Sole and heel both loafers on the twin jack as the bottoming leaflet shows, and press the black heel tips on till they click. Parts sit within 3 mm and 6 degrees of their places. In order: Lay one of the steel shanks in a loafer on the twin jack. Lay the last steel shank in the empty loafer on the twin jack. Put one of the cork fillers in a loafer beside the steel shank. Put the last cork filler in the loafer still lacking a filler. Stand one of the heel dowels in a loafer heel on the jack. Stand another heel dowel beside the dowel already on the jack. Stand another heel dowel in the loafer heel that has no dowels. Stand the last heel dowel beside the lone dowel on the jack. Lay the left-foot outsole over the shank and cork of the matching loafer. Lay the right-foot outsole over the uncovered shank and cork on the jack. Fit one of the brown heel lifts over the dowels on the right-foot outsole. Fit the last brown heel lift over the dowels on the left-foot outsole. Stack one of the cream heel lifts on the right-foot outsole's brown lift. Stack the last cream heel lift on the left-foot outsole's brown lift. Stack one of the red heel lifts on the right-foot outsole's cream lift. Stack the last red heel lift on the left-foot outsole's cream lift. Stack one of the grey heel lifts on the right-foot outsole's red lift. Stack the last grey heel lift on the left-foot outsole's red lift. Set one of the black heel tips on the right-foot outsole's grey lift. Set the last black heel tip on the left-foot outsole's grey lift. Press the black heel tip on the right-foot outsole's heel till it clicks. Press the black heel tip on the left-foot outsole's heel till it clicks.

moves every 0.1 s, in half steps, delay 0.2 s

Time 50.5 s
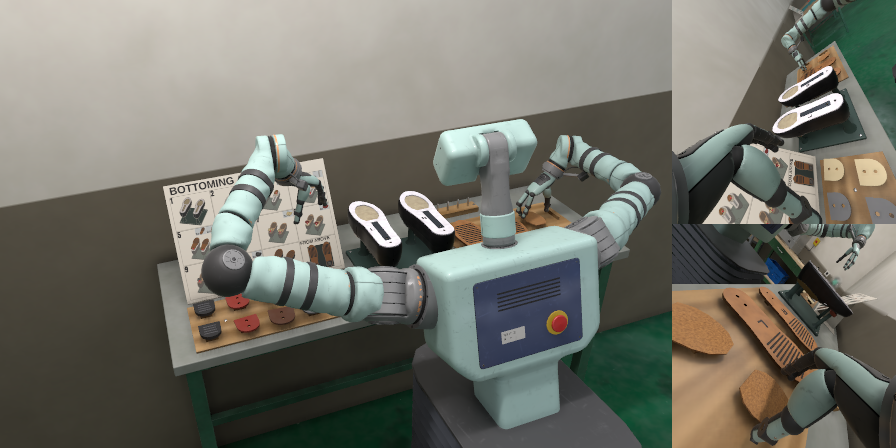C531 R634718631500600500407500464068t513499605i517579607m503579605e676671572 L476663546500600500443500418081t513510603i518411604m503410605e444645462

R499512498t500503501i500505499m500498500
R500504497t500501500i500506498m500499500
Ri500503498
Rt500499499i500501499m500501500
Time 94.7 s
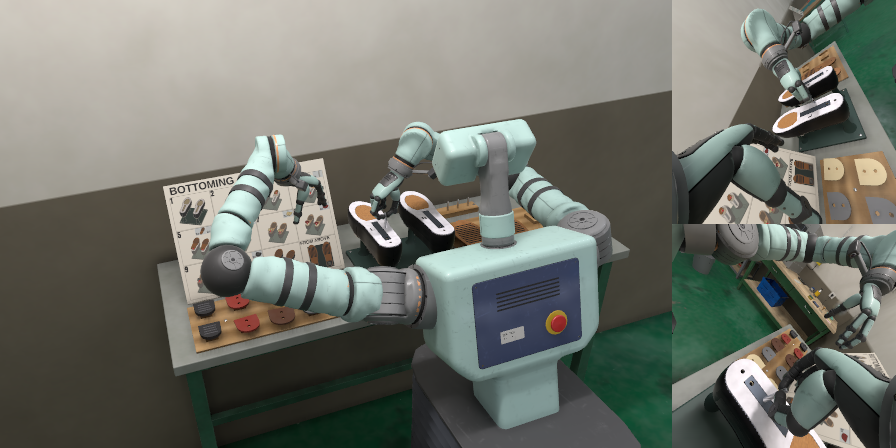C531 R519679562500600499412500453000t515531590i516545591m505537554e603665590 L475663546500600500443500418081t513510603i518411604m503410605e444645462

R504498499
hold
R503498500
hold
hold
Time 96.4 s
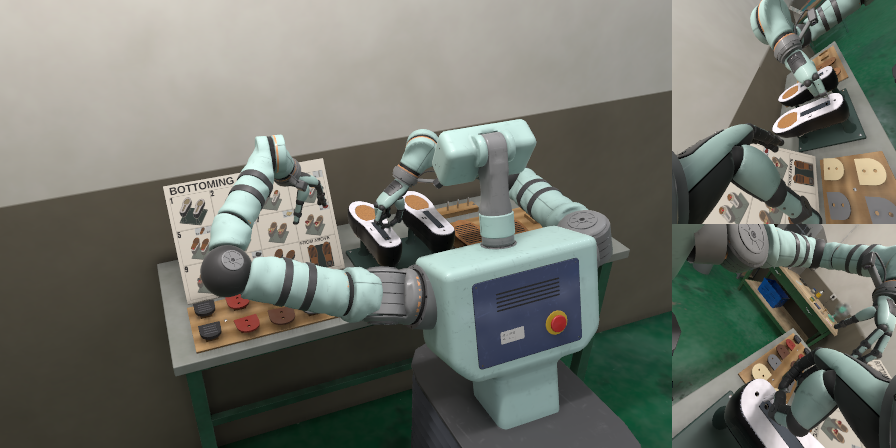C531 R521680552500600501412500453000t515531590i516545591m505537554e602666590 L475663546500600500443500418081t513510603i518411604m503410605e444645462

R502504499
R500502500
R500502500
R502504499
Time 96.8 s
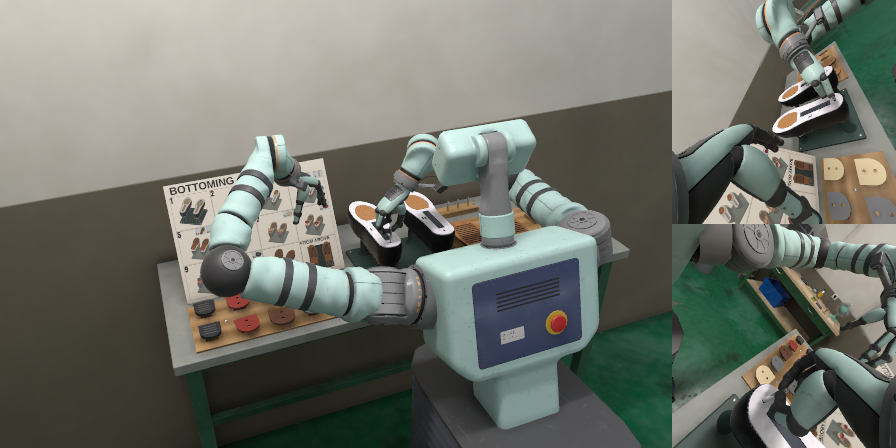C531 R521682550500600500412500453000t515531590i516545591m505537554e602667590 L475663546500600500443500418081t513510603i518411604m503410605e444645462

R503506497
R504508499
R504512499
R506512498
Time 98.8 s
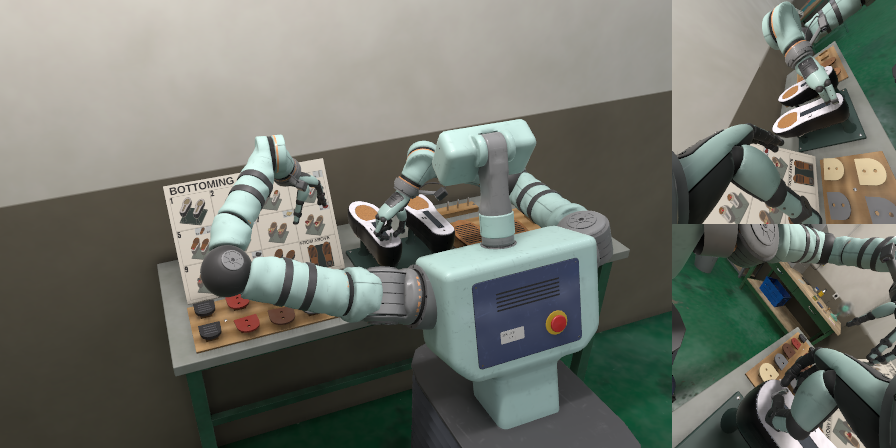C531 R522686550500600500412500453006t515526590i515553592m505536559e602670590 L475663546500600500443500418081t513510603i518411604m503410605e444645462

R508454507500502500500
R522456534500506500500
R536470564501512502500
R545484582501516502500
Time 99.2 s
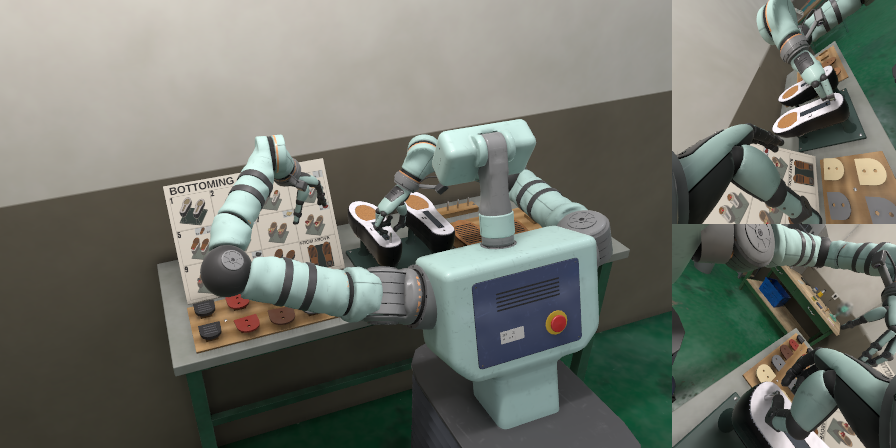C531 R523680552500600501411500454007t515525590i515553592m505536562e604666591 L475663546500600500443500418081t513510603i518411604m503410605e444645462

R550492588500516500500
R553496591500516500500
R550496591500516500500
R550498591502516499500
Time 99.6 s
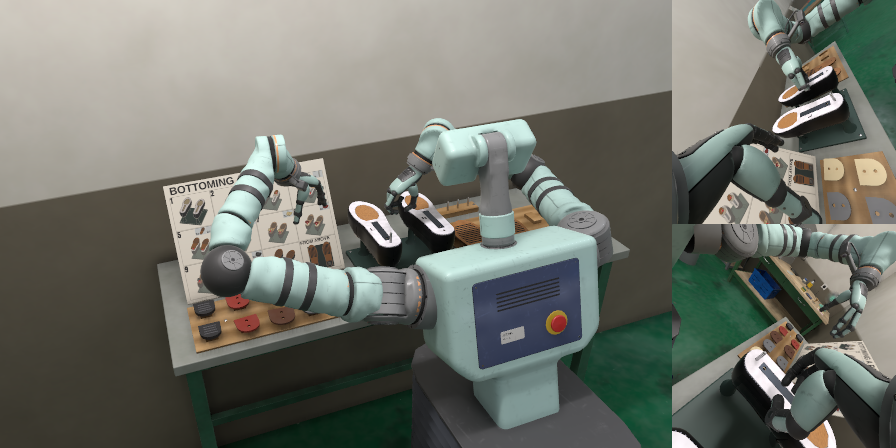C531 R532677570499600500406500465007t515526590i515553592m505536562e619666593 L475663546500600500443500418081t513510603i518411604m503410605e444645462

R550498591502516499500
R552498589500516500500
R552498589500518500500
R550498591502518499500
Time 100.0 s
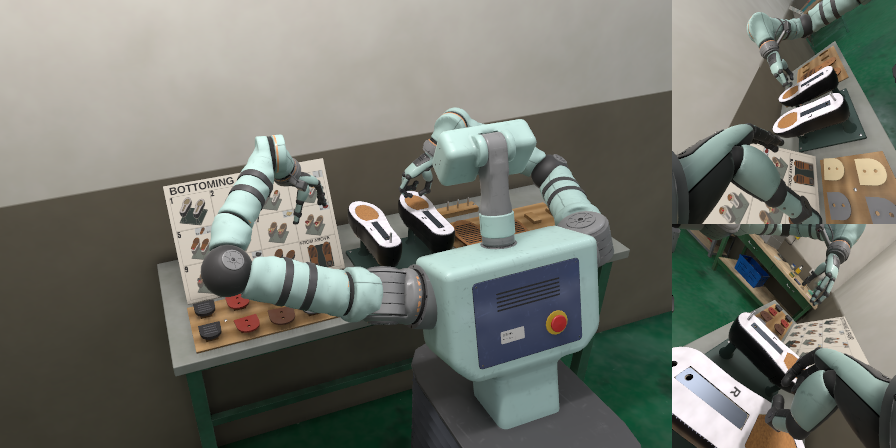C531 R543677591499600500403500476007t515526590i515553592m505536562e631666593 L475663546500600500443500418081t513510603i518411604m503410605e445645462

R550500591502516499500
R550512588502516499500
R548526585502516499500
R544540580502516499500
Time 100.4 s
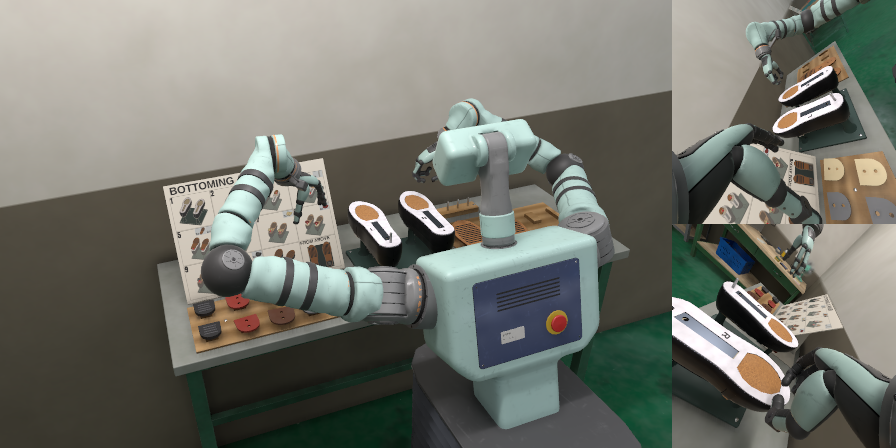C531 R554678611500600500401500489007t515526590i515553592m505536562e639665592 L475663546500600500443500418081t513510603i518411604m503410605e445645462

R542552574503514500500
R539562571503512500500
R538566567500512500500
R537568565500514500500
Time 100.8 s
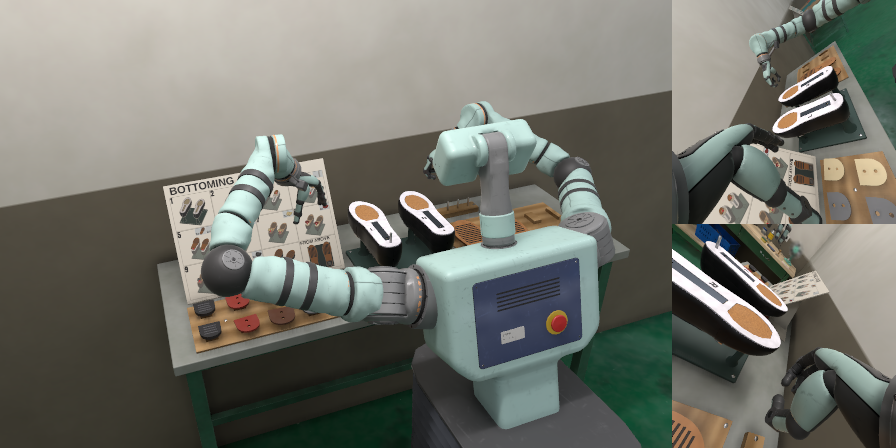C531 R563688629500600500400500500007t515526590i515553592m505536562e642670591 L475663546500600500443500418081t513510603i518411604m503410605e445645462

R536568564502512499500
R530564553502510499500
R523556541503508500500
R513544523503506500500
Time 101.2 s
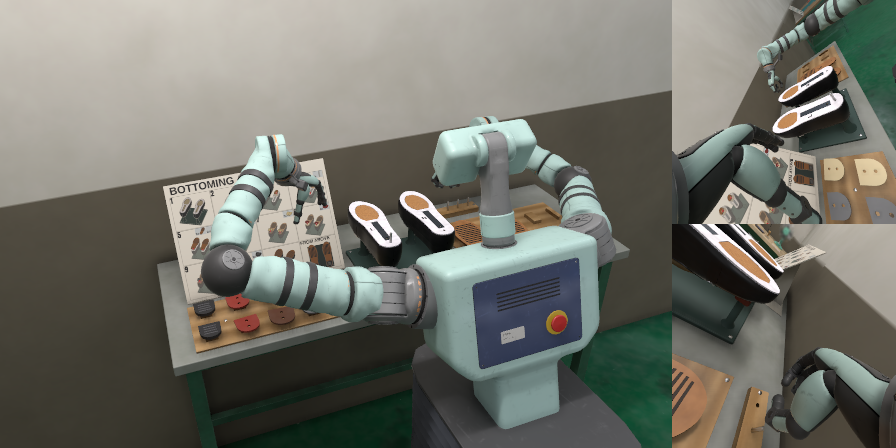C531 R571704644500600499400500509007t515526590i515553592m505536562e642676591 L475663546500600500443500418081t513510603i518411604m503410605e445645462

R504532505
R500516497
hold
hold
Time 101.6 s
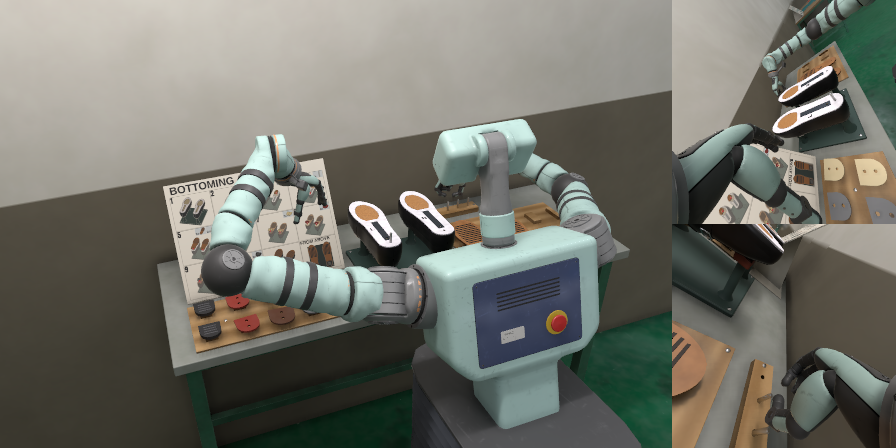C531 R574713648500600500401500512007t515526590i515553592m505536562e641680591 L475663546500600500443500418081t513510603i518411604m503410605e445645462

hold
hold
hold
R500496497
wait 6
R500512497
R502526499500498500500
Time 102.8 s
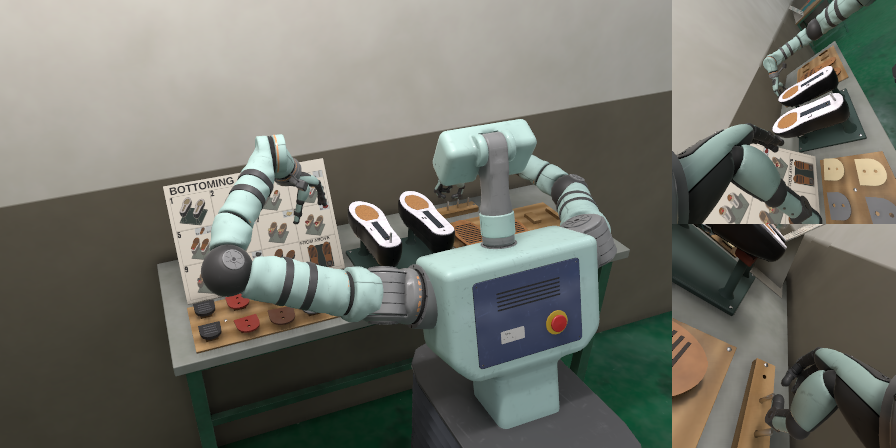C531 R573713648500600500401500512007t515526590i515553592m505536562e641680591 L475663546500600500443500418081t513510603i518411604m503410605e445645462

R502526499
R500520497
R500510497
hold
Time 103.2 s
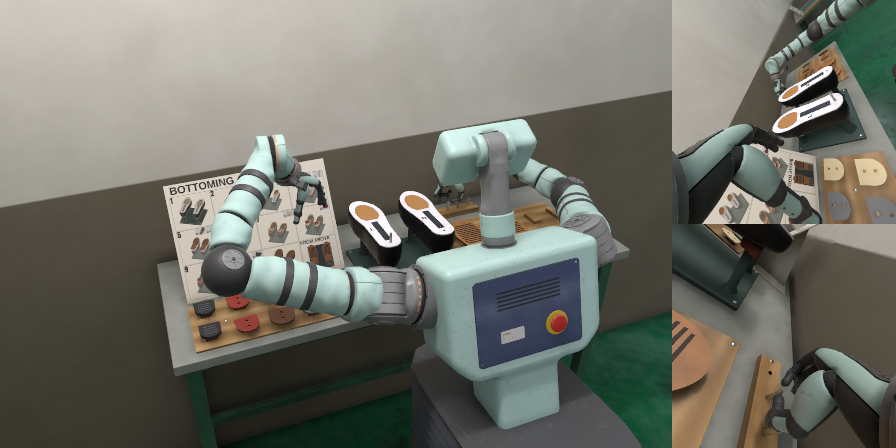C531 R573718648500600500401500511007t515526590i515553592m505536562e641682590 L475663546500600500443500418081t513510603i518411604m503410605e445645462

hold
Rt500502500i500497500
Rt500504500i500495500
Rt500504500i500495500
Rt500503500i501495500
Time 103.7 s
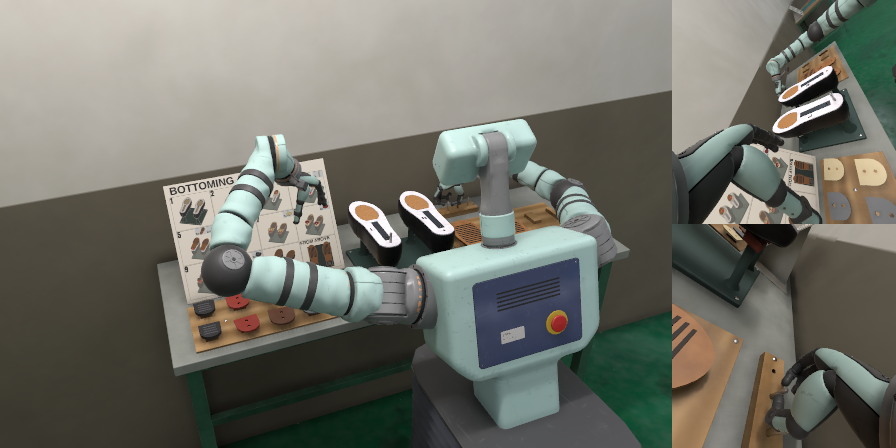C531 R573720648500600500401500511005t515526590i515552592m505536562e641683590 L475663546500600500443500418081t513510603i518411604m503410605e445645462

Rt500502500i501495500
Rt500502500i501495500
Rt499503500i500495499
Rt500500499i500499499
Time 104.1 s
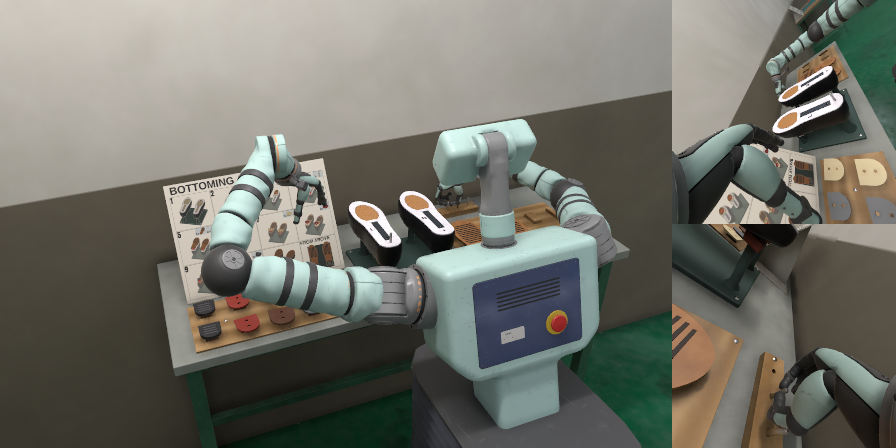C531 R573720648500600500401500511000t515530591i516546592m505536562e641683590 L475663546500600500443500418081t513510603i518411604m503410605e445645462

Rt500502498i500497498m500500498
Rm500500497
R502496499t501504498i501496498
R503484497t500503499i500497499m500500497
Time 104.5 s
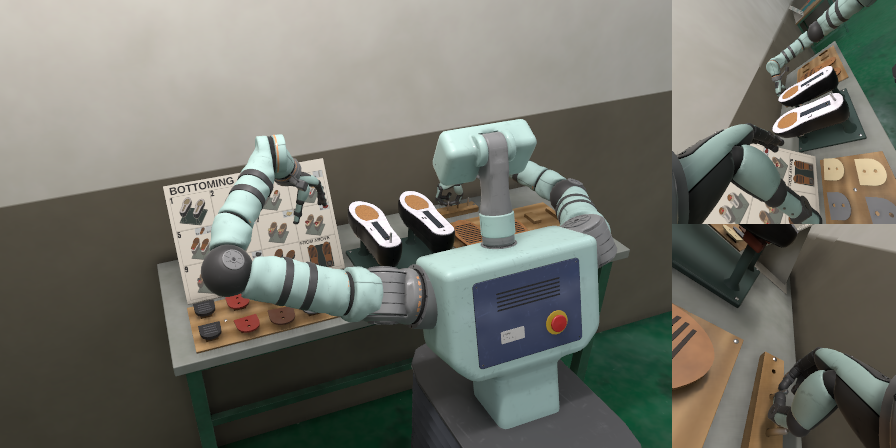C531 R573720648500600500401500511000t515530590i516545592m505536561e641683590 L475663546500600500443500418081t513510603i518411604m503410605e445645462

R502468496
R501452494m500500498
R496440488
R485430471500494500500
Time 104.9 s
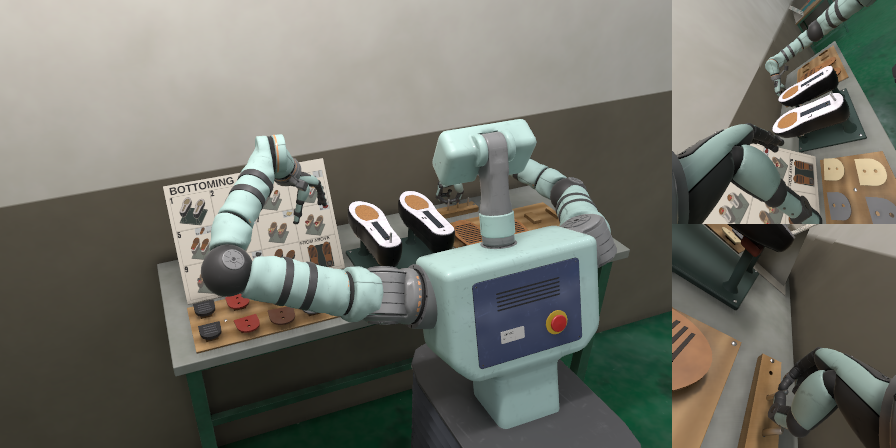C531 R573715648500600501401500511000t514530590i516545592m505536558e641680591 L475663546500600500443500418081t513510603i518411604m503410605e445645462

R474424455500490500500
R466424442498488501500
R464424436498488501500e488476504
R462426433500488500500t501503499i501497498e481476505
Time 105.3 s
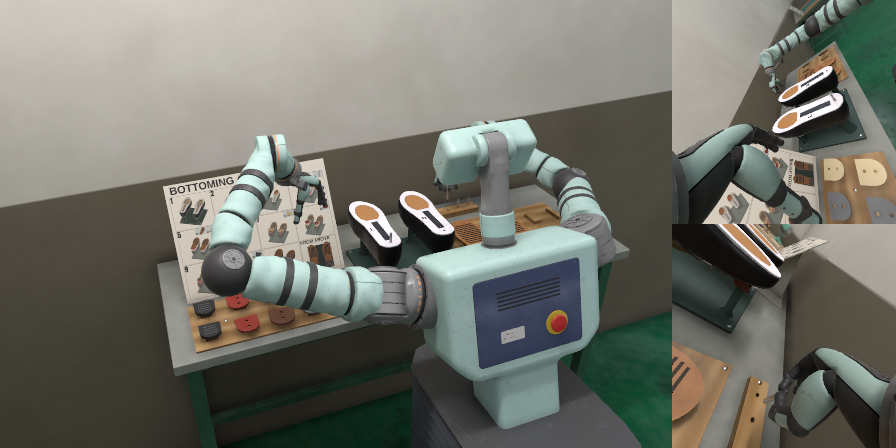C531 R569700641500600501400500507000t514530590i516545592m506536557e642673591 L475663546500600500443500418081t513510603i518411604m503410605e445645462

R459428433499486498500m500501499
R458432429498484501500t501504499i501496498
R456442423498484501500i501496497m500501498
R453458420498484501500m500500498
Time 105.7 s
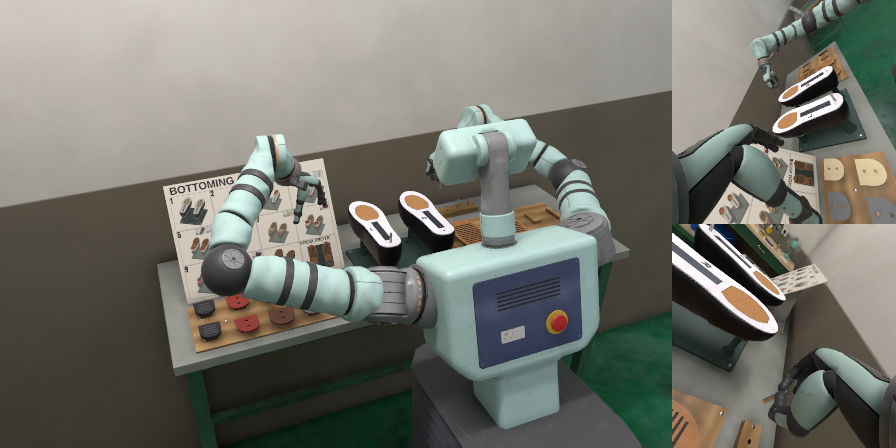C531 R560685627501600501400501497000t515530590i516544592m505537557e638667592 L475663546500600500443500418081t513510603i518411604m503410605e445645462

R449472415498484501500
R448484413498482501500
R447492412500482500500
R447496409500482500500
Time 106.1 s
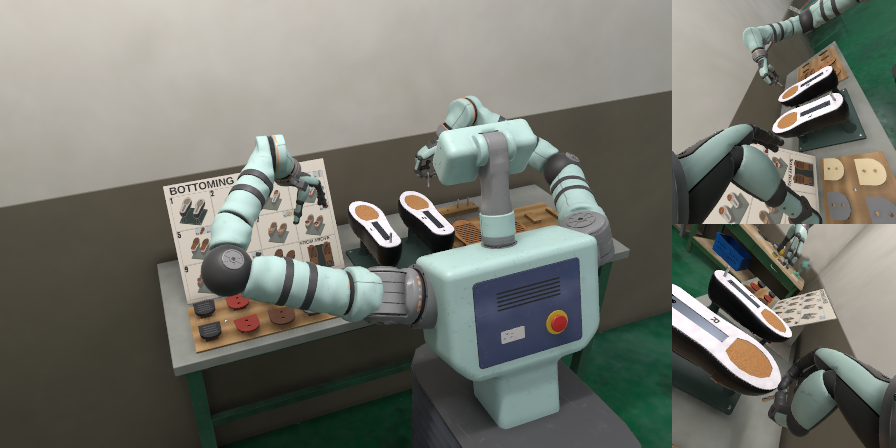C531 R548677609500600501401500484000t515531590i517544592m506537555e632664593 L475663546500600500443500418081t513510603i518411604m503410605e445645462

R447498409498482501500
R448498411498482501500
R448496411498482501500
R448498411498482501500i500496498
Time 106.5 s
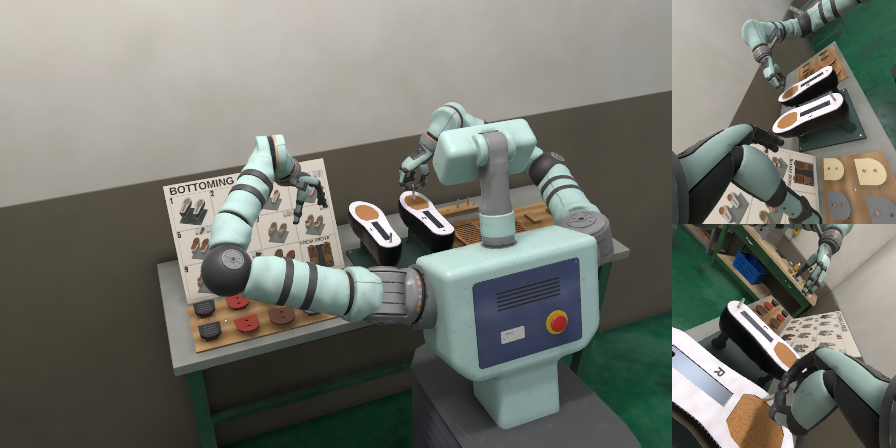C531 R536677589500600501404500471000t515531590i517544592m506537555e621665593 L475663546500600500443500418081t513510603i518411604m503410605e445645462

R448498413498482501500
R454496421498484501500
R463498435500486500500t501504498
R478506456500490500500t501503498
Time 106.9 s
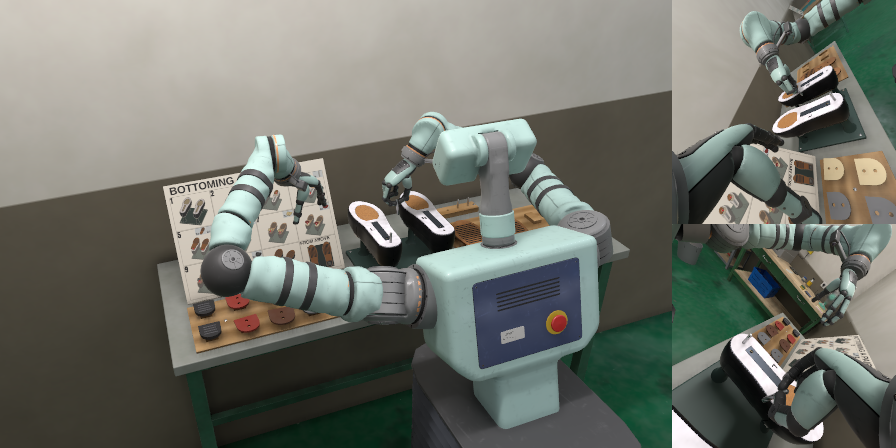C531 R524677570500600500409500459000t515531591i516545592m506537555e608664591 L475663546500600500443500418081t513510603i518411604m503410605e444645462

R490512478
R499508493t501502499i501497499m500500501
R503502497500500503500i500497499
Rm500500502
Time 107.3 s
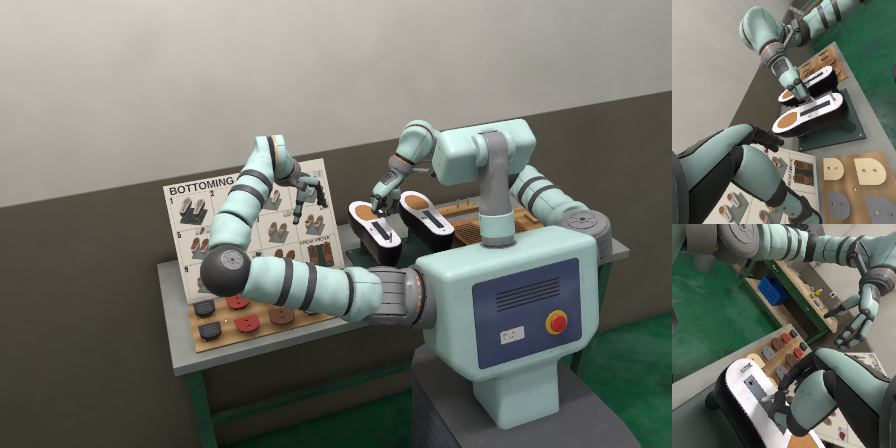C531 R519679562501600500412501453000t515530590i516544592m506537555e603665590 L475663546500600500443500418081t513510603i518411604m503410605e444645462

Rt500503499
hold
hold
hold
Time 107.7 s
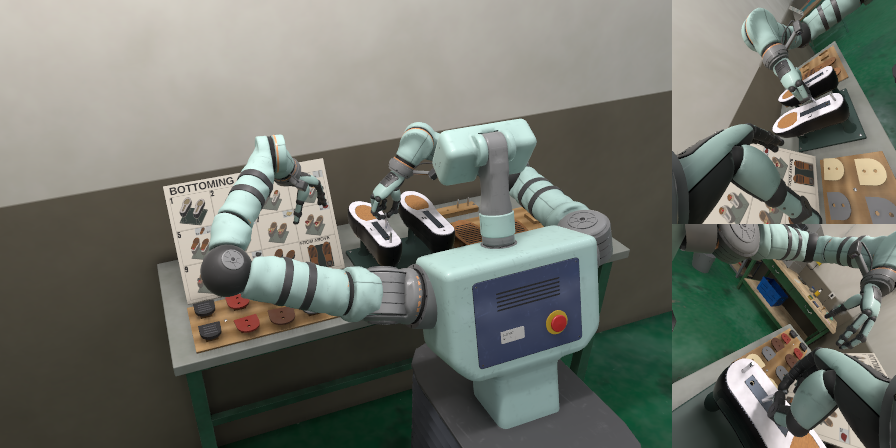C531 R519679562500600500412500453000t515530590i516544592m506537556e603665590 L475663546500600500443500418081t513510603i518411604m503410605e444645462

R504498502
hold
hold
hold
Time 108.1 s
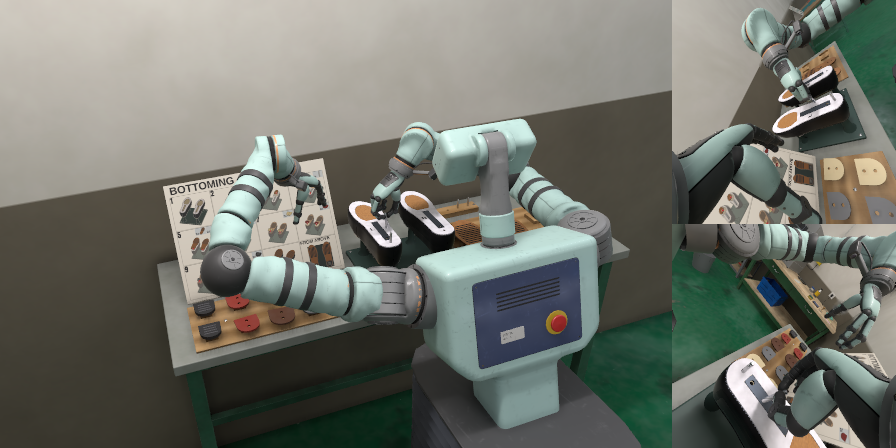C531 R519679563500600500412500453000t515530590i516544592m506537557e603666590 L475663546500600500443500418081t513510603i518411604m503410605e444645462

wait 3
R502498480
R502500465
R502504465
R503506472
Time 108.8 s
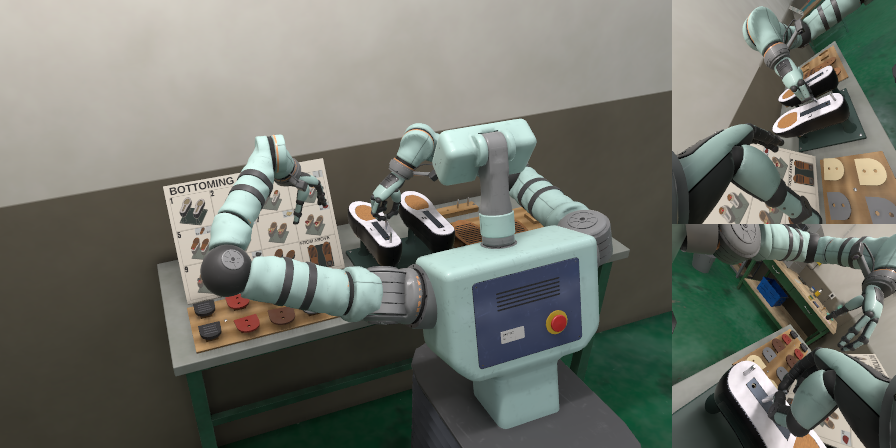C531 R519680559500600500412500453000t515530590i516544592m506537557e603666590 L475663546500600500443500418081t513510603i518411604m503410605e444645462

R503506485
R502506496
R502504499
R502502499
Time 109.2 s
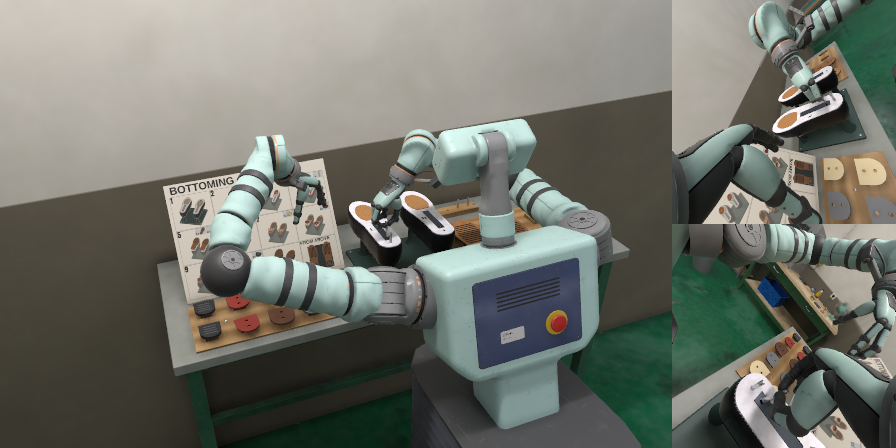C531 R519682556500600500412500453000t515530590i516544592m506537557e602667590 L475663546500600500443500418081t513510603i518411604m503410605e444645462

R502502499
R502504499
R502506499
R504510499
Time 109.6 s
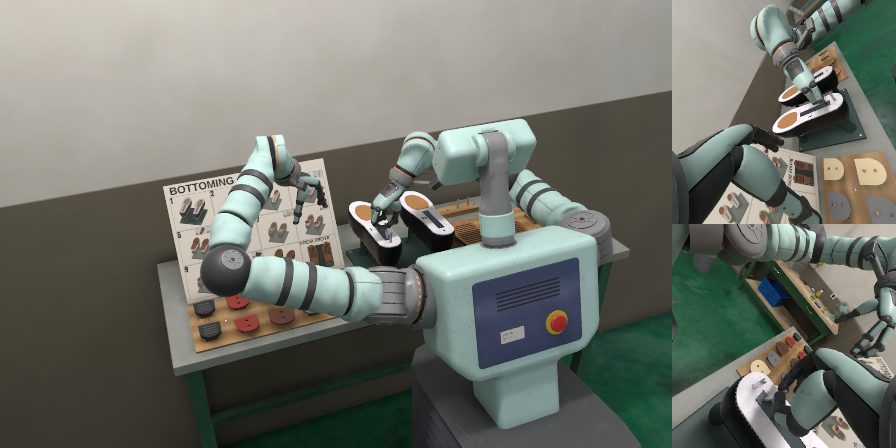C531 R519683556500600500412500453000t515530590i516544592m506537557e602668590 L475663546500600500443500418081t513510603i518411604m503410605e444645462

R506512498
R506510498
R506504498502500499500
R504500499
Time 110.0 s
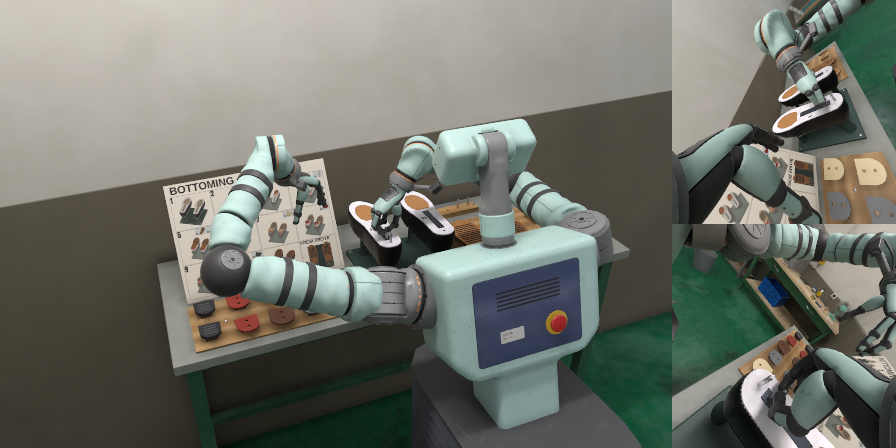C531 R519686555500600500412500453000t515530591i516544592m506537557e603670590 L475663546500600500443500418081t513510603i518411604m503410605e444645462

hold
hold
Rt500501500i500498499
Rt500499500i500499500
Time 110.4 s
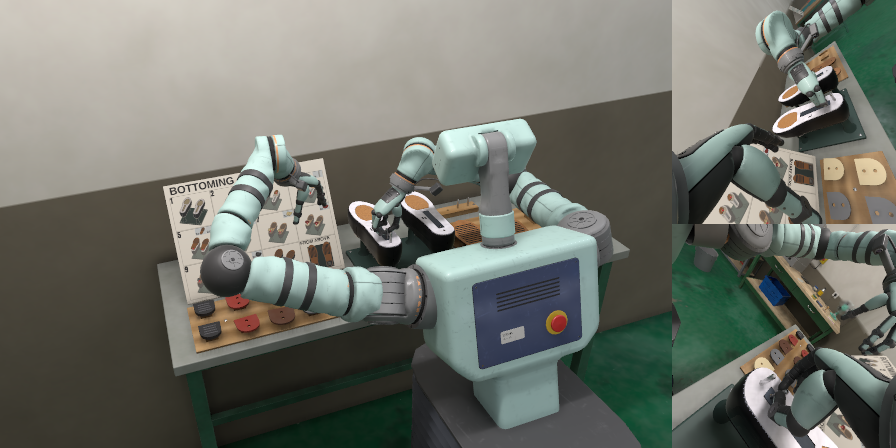C531 R520686555500600500412501453000t515530591i516544592m506537557e603670590 L475663546500600500443500418081t513510603i518411604m503410605e444645462

Ri500501500
Rt500498500i500502500
Rt500498500i499503500
Rt500497500i499503500
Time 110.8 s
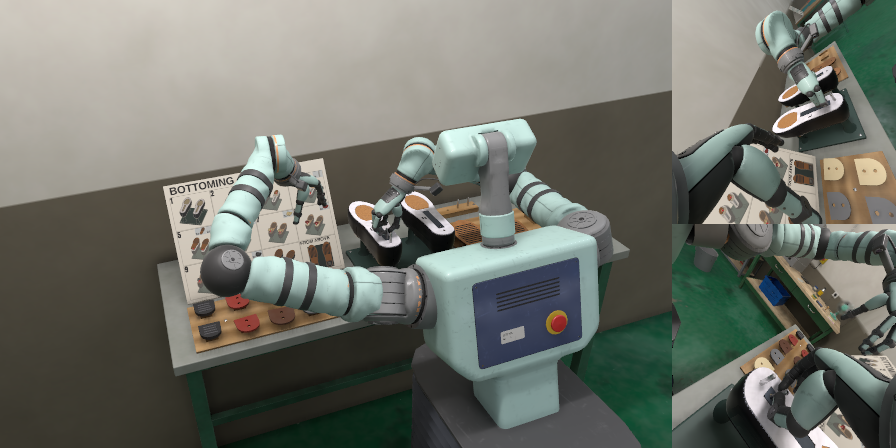C531 R520686555500600500412501453000t515529591i516545593m506537557e603670590 L475663546500600500443500418081t513510603i518411604m503410605e444645462

Rt500495500i499508500m500500502
Rt500498500i499506499m500499503
Rm500499503
Rm500500504
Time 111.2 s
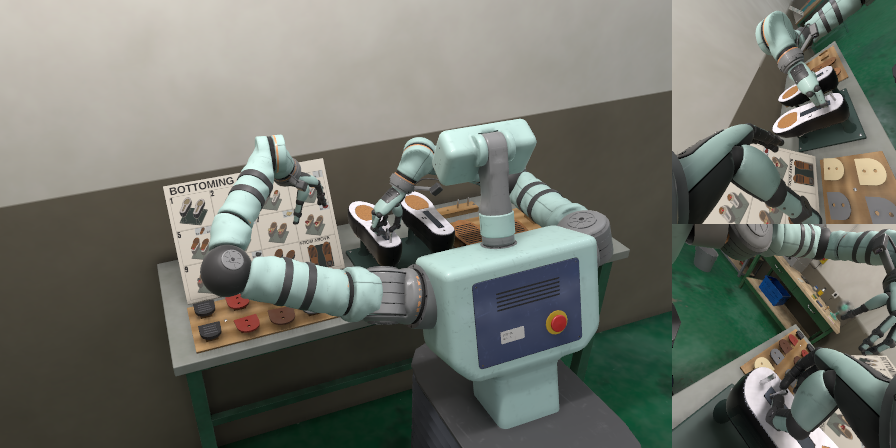C531 R520686555500600500412501453007t515525591i515552592m506537558e603670590 L475663546500600500443500418081t513510603i518411604m503410605e444645462

R503484500
R504460502
R515452519500504500500
R535464546500508500500
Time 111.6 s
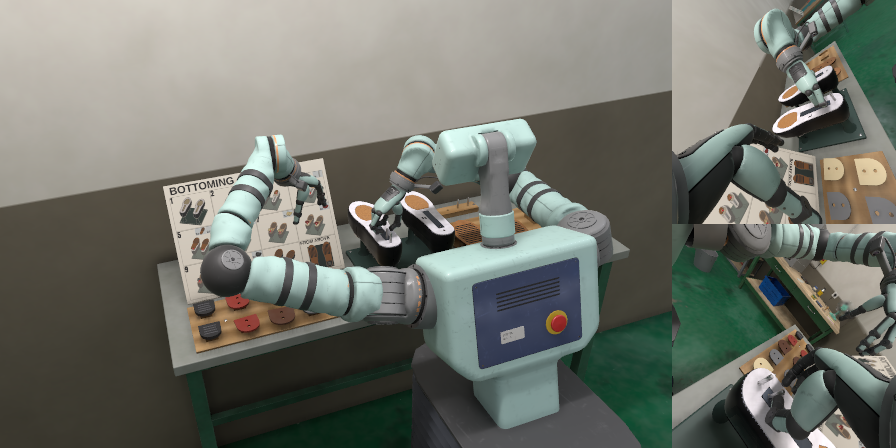C531 R520682556500600500412501453007t515525591i515553592m506537562e602667590 L475663546500600500443500418081t513510603i518411604m503410605e444645462

R551478572500512500500
R558490584500516500500
R559496586500516500500
R559498586500516500500e563510505
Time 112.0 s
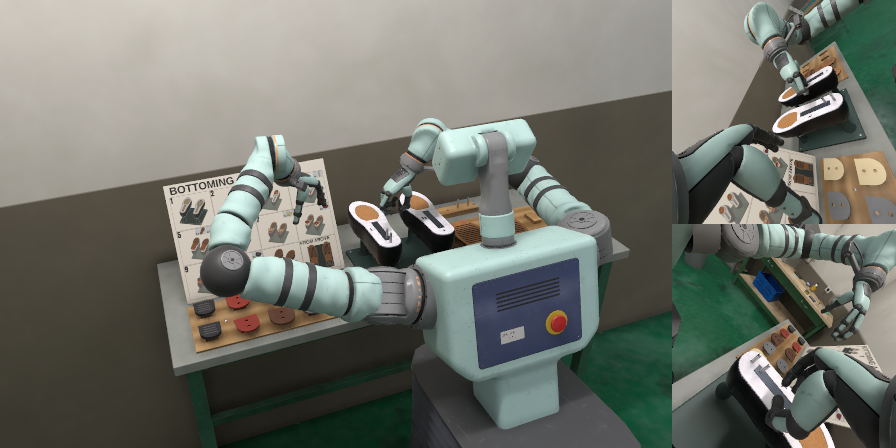C531 R529677570500600500408500461007t515525591i515553592m506537562e614665592 L475663546500600500443500418081t513510603i518411604m503410605e444645462

R559496586500516500500e559508503
R559496586502516499500
R560498587502518499500
R560496587502516499500
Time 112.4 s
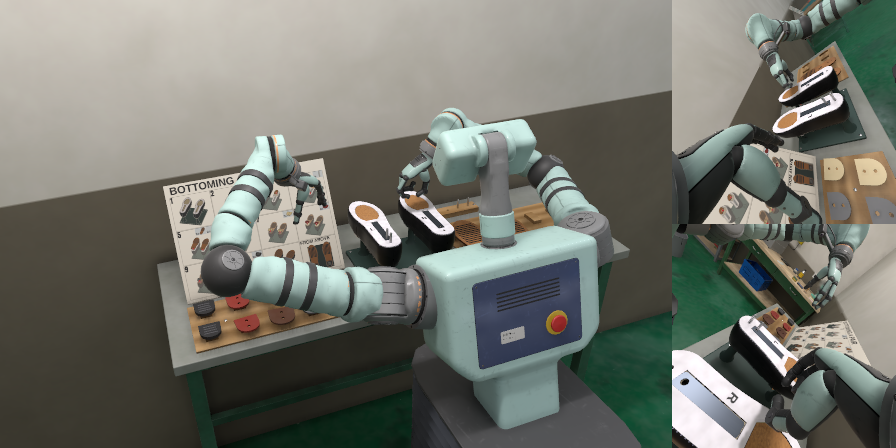C531 R542678590500600500404500473007t515525591i515553592m506537562e628666593 L475663546500600500443500418081t513510603i518411604m503410605e444645462

R559500586500516500500
R558506584500516500500
R558516584502516499500
R557528583502516499500
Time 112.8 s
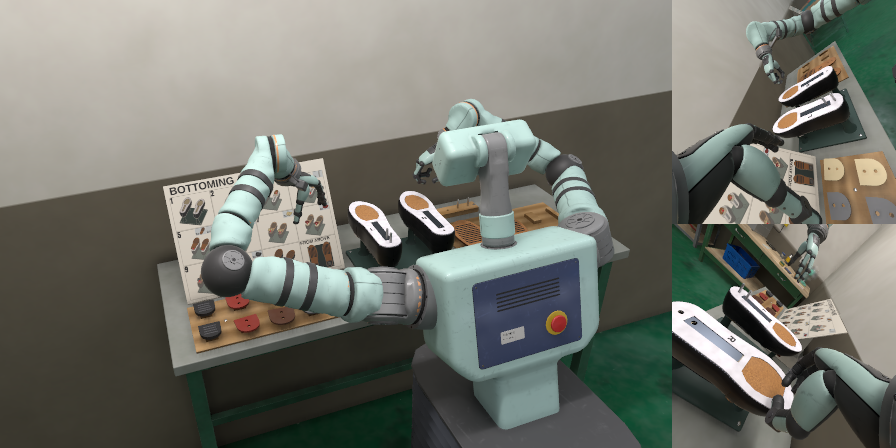C531 R554678609500600499401500485007t515525591i515553592m506537562e638666592 L475663546500600500443500418081t513510603i518411604m503410605e445645462

R553540578502514499500
R549550573502514499500
R547556570502514499500
R548560569502514499500
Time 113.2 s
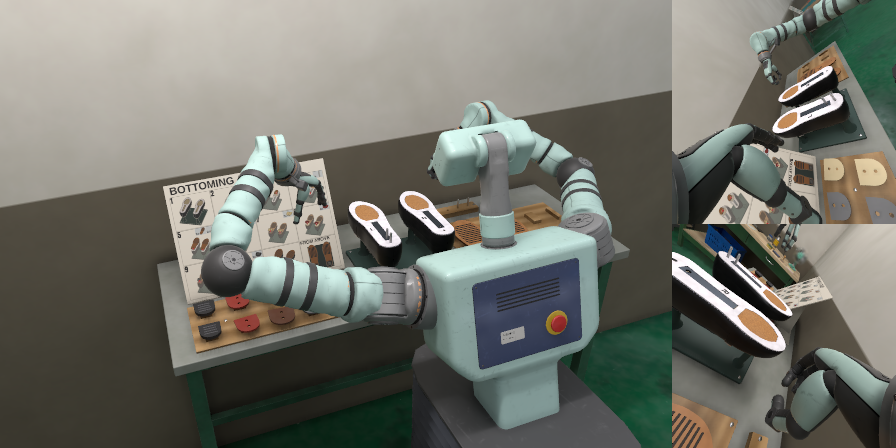C531 R566687627500600499400500496007t515525591i515553592m506537562e644669591 L475663546500600500443500418081t513510603i518411604m503410605e444645462

R548560569503514500500
R547560568503514500500
R542558561502512499500
R534554552502510499500
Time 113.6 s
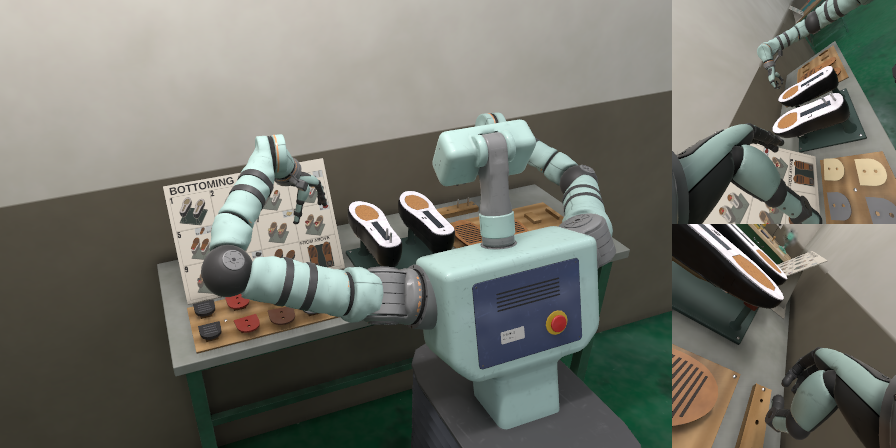C531 R576701643500600500400500506007t515525591i515553592m506537562e646674590 L475663546500600500443500418081t513510603i518411604m503410605e445645462

R523546535
R511538514503504500500
R503526500
hold
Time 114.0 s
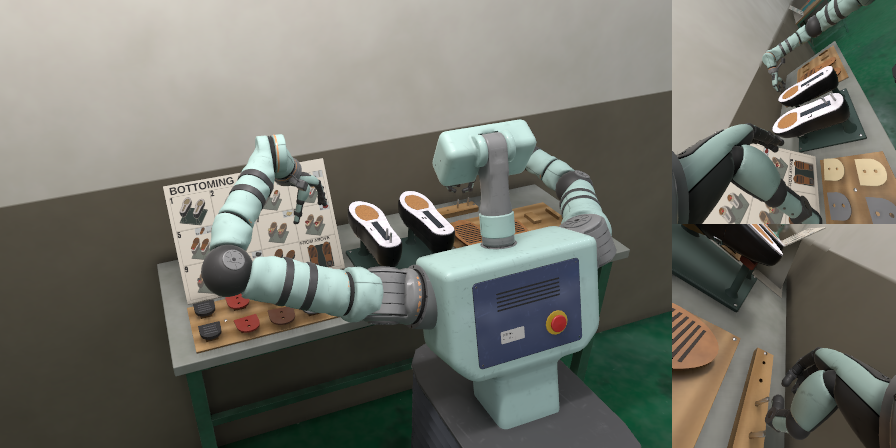C531 R582712651500600500401500512007t515525591i515553592m506537562e644678590 L475663546500600500443500418081t513510603i518411604m503410605e445645462

R500498497500500500500
hold
hold
hold
